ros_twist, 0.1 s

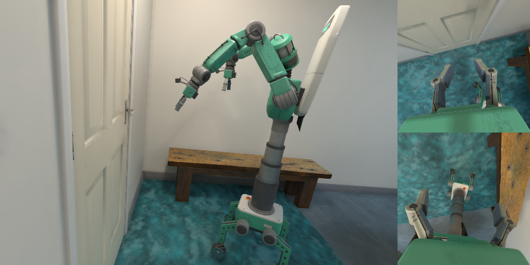R 401 20 1201, 0 0 -100, 0 -100 0, 116. L 547 455 1104, 46 14 -88, 41 -91 7, 46. Base. Camera 54 1484 1310, 31 -91 -28, -92 -36 13

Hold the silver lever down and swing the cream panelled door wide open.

right_twist: {linear: {x: 0.000, y: 0.000, z: 0.000}, angular: {x: 0.00, y: 0.00, z: 0.00}}
right_gripper: {position: 0.116}
left_twist: {linear: {x: 0.092, y: 0.000, z: -0.037}, angular: {x: -0.10, y: -0.43, z: 0.25}}
left_gripper: {position: 0.045}
cmd_vel: {linear: {x: 0.000, y: 0.000}, angular: {z: 0.00}}
